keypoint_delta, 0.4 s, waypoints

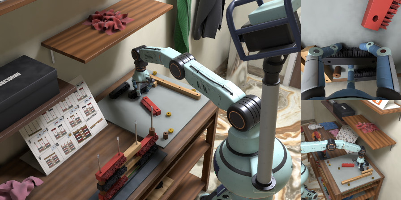R -62 1257 1703, 0 100 0, -96 0 -27, 54, tips 0 -34 146, 29 15 145, -32 19 146. Base. Camera 1289, 0 61 79, 100 1 0

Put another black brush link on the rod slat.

R500496500485500496515500504t500505499i493499499m510494497 B500500500
